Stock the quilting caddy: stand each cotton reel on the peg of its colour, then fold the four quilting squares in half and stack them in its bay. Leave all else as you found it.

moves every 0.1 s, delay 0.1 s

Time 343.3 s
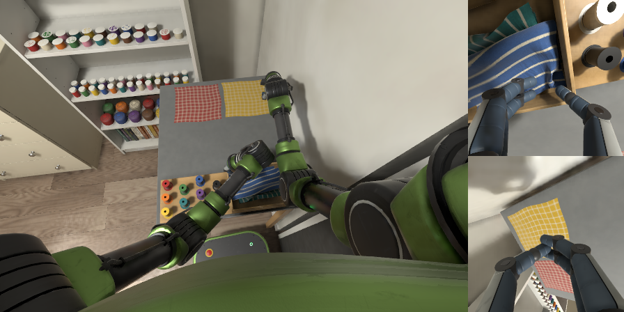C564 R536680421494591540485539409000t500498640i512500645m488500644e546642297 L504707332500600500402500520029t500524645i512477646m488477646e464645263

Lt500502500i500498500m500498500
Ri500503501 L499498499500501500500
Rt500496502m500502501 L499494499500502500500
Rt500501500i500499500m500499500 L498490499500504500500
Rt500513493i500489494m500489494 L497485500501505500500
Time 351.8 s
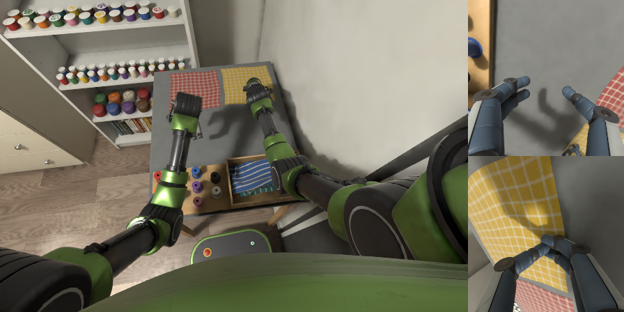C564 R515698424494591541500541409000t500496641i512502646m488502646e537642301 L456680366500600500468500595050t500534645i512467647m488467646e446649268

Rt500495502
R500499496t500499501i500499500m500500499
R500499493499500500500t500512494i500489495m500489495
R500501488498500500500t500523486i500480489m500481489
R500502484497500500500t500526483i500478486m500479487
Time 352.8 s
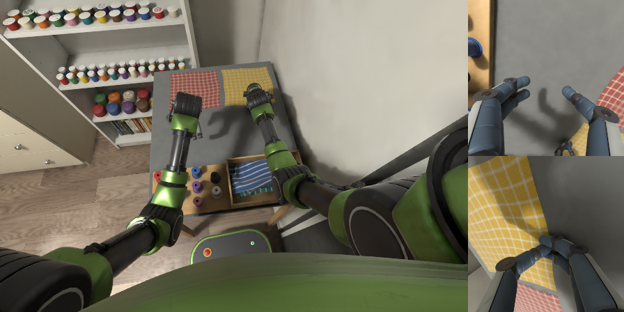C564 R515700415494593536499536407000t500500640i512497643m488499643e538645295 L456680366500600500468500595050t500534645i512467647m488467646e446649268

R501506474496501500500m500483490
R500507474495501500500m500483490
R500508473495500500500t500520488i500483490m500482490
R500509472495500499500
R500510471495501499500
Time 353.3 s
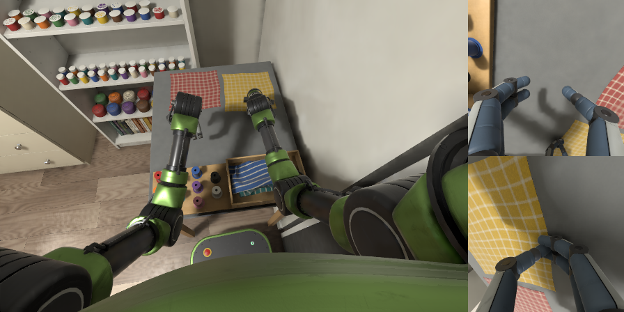C564 R515700407495594532498532405000t500499640i512496643m488498643e539648289 L456680366500600500468500595050t500534645i512467647m488467646e446649268

R500511470494501499500
R499511470494501500500
R499511470493501500500
R499511469493501500500
R499511469493501499500
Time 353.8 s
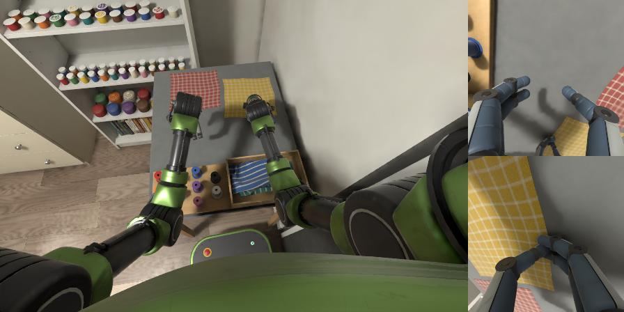C564 R515700397496596528498528404000t500499640i512496643m488497643e540651282 L456680366500600500468500595050t500534645i512467647m488467646e446649268

R498511468493501499500
R498511468493501499500
R497510468493501500500
R497510469493501500500
R497510469493500499500
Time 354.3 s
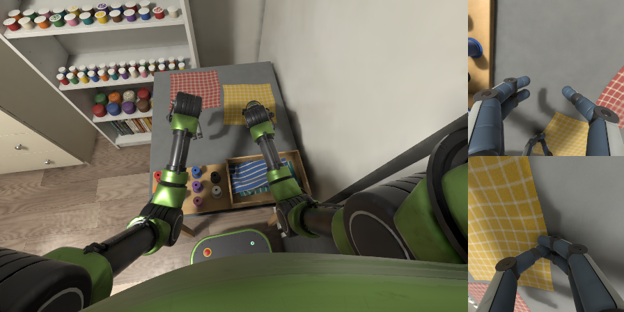C564 R514700387496598522496522402000t500499640i512495643m488497643e541653275 L456680366500600500468500595050t500534645i512467647m488467646e446649268

R496509469493500499500
R496509469494501499500
R497508469494501499500
R497508469494501499500
R497507469494501499500
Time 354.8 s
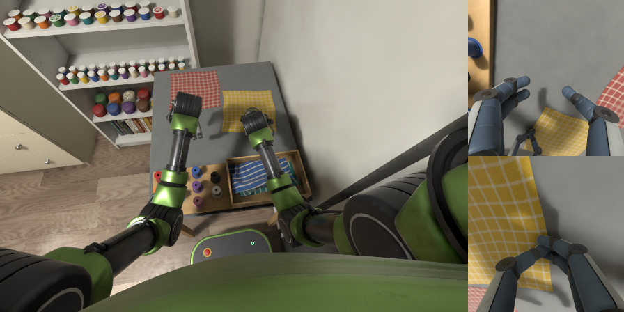C564 R512700376497599516496516401000t500499640i512495643m488496643e542654269 L456680366500600500468500595050t500534645i512467647m488467646e446649268

R496507470494501499500
R496506470494501500500
R496506471494500500500
R497506473494500500500
R497505476495500499500
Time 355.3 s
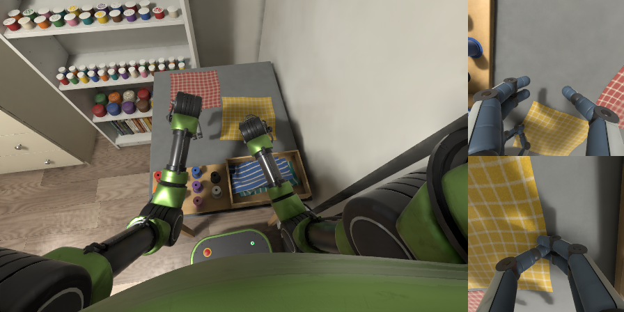C564 R511700364498600510495509401000t500499640i512495642m488496643e544655262 L456680366500600500468500595050t500534645i512467647m488467646e446649268

R498505480i500485491
R498504485497500499500
R499504490
hold
R500504496
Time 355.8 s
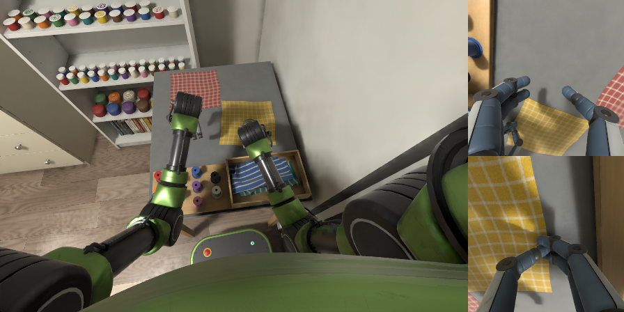C564 R510700360499600507495507400000t500500640i512494642m488495643e545655260 L456680366500600500468500595050t500534645i512467647m488467646e446649268

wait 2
R500500497498501500500 L503499502500501500500t500496500i500505500m500505500
R501495498 L507500504500502500500
R504488502498501500500 L513500509500503500500t500496500
R508482508t500519488i500486491m500486491 L517500513500504500500t500496500
R514480515498501500500t500508494i500496496m500496496 L522500517500505500500t500487497i500510498m500509498
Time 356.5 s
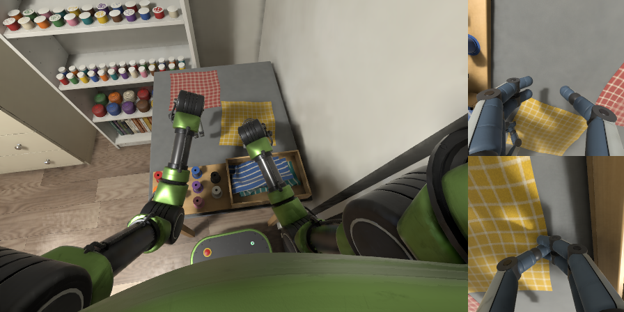C564 R511698359499600505494505400000t500500640i512495643m488496643e545655260 L458680368500600500470500595042t500531645i512471647m488471646e447648269

R519482521498502500500t500488502i500517502m500516502 L526501519500506500500t500496499i500503499m500503499
R523485526497502500500t500475505i500529504m500525503 L528501521500506500500t500502500i500499500m500499500
R526487527497502499500t500473506i500525503m500522503 L529501522501506500500t500506502m500496501
R526488528497502499500t500475506i500522503m500522503 L529501522501507500500
R526489528498502499500i500512501m500513501 L529502521501508500500
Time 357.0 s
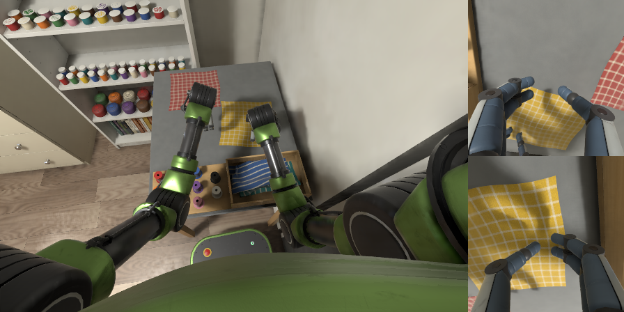C564 R519691368499600501492501400022t500479645i512519646m488517646e543654268 L469680377500600500478500598038t500528645i512473646m488473646e451644277

R525490529 L528504521500508500500
R525493529499501500500 L528506521500507500500
R524496531499501500500 L526510520500506500500
R523499531 L525513519501506500500
R521501529500501500500 L523514518501506499500
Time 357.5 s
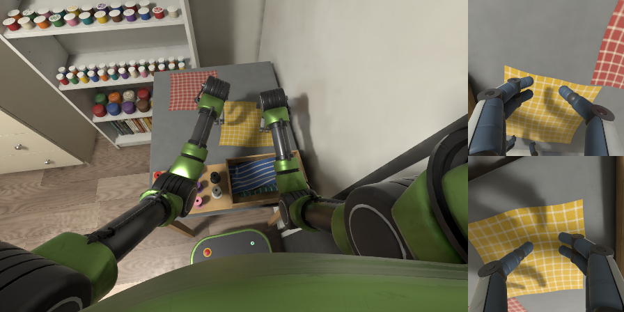C564 R529689380499600498490498401039t500471646i512528647m488527646e543652279 L480683385499600499488500599040t500529646i512472646m488473646e456638286

R518501526 L520513516501506499500
R514501521501501499500 L516510512
R510500516 L512507508500503500500
R506500508 L507504504500502500500
L503501502
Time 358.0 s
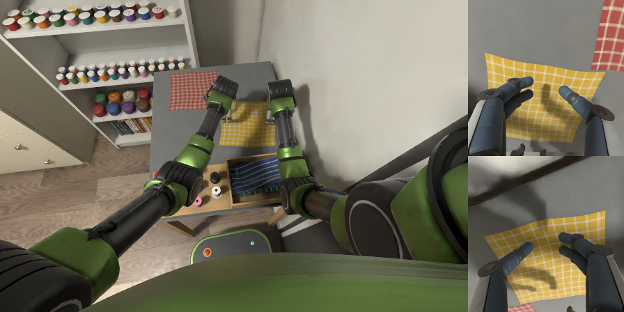C564 R535690390500600498489498401039t500471646i512528647m488527646e543649288 L487688391500600500494500600040t500529646i512472646m488473646e459632291

R501499500
hold
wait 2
R499501499 L499501498
R499503499 L499504498
R499506498 L499507498
